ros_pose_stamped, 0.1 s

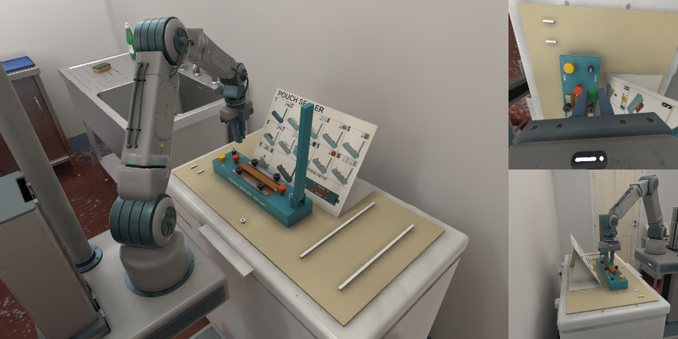R 511 283 150, 0 0 -100, 99 15 0, 19. Base. Camera -73 -601 764, 48 66 -58, 78 -62 -6
pose: {position: {x: 0.5112, y: 0.2825, z: 0.1497}, orientation: {x: 0.652, y: 0.758, z: -0.002, w: 0.001}}
gripper: {position: 0.0189}
base: {forward: 0.0000, left: 0.0000, turn_left: 0.000}

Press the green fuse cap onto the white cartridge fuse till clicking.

pose: {position: {x: 0.5050, y: 0.3099, z: 0.1276}, orientation: {x: 0.652, y: 0.758, z: 0.000, w: 0.001}}
gripper: {position: 0.0089}
